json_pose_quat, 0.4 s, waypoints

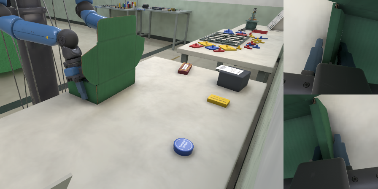R 445 -117 22, 34 0 -94, 2 -100 0, 14. L 428 128 31, 23 7 -97, 6 -100 -5, 30. Base. Camera 1029 -570 408, -50 73 -47, 81 59 4
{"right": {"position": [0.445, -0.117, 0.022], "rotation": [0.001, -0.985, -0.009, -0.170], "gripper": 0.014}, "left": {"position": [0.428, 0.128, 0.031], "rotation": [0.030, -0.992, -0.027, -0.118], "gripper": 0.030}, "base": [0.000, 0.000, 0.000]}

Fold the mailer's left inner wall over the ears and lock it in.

{"right": {"position": [0.445, -0.119, 0.014], "rotation": [0.000, -0.984, -0.002, -0.176], "gripper": 0.009}, "left": {"position": [0.432, 0.136, 0.030], "rotation": [0.062, -0.983, -0.037, -0.168], "gripper": 0.000}, "base": [0.000, 0.000, 0.001]}
